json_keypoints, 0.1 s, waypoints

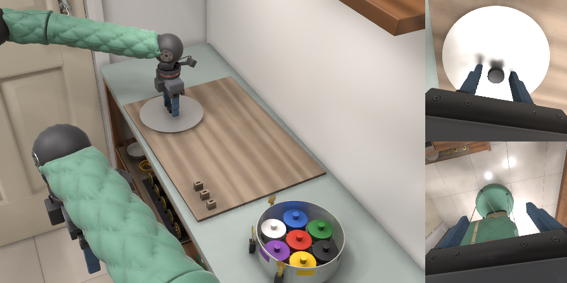R 348 -99 261, 0 0 -100, 0 -100 0, 110. L 763 498 39, 0 0 -100, 1 -100 0, 52. Base. Camera 283 -725 975, 35 69 -63, 89 -45 1
{"right": {"points": [348.3, -98.7, 381.0, 348.1, -33.9, 260.9, 348.1, -163.9, 261.1]}, "left": {"points": [763.6, 498.0, 158.9, 763.7, 461.9, 39.0, 763.3, 533.7, 38.8]}, "base": [0.0, 0.0, 0.000]}

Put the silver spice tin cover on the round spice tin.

{"right": {"points": [348.3, -99.4, 381.1, 348.1, -34.5, 261.0, 348.2, -164.5, 261.2]}, "left": {"points": [763.9, 498.4, 158.7, 763.8, 488.0, 38.7, 763.7, 508.2, 38.7]}, "base": [-0.3, -0.3, 0.000]}
